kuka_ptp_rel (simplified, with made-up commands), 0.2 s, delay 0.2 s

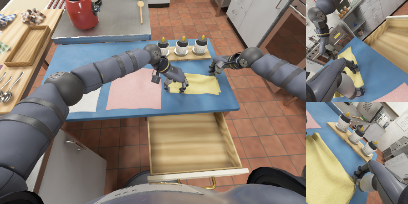R joints 50 61 -63 90 58 -46 23, 598 -356 882, 2 0 -100, 99 17 2, 0, tips 17 50 121, 24 55 125, 7 49 123, -10 43 56, -22 42 51. L joints 68 1 -85 60 97 -55 -49, 525 -144 875, 0 -2 -100, 13 99 -2, 48, tips 15 -15 125, 24 -78 126, 6 -78 126, -10 -40 66, -21 -39 59. Torso joints 733. Base. Head -5 58. Camera 119 -6 1429, 53 -5 -85, -9 -100 0

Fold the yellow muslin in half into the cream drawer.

L: GRIP(37.9)
L: SET_thumb({thumb_x -0.1, thumb_y -4.9, thumb_z 0.0})
L: SET_index({index_x -0.3, index_y 6.5, index_z 0.0})
L: SET_middle({middle_x -0.1, middle_y 5.9, middle_z -0.2})
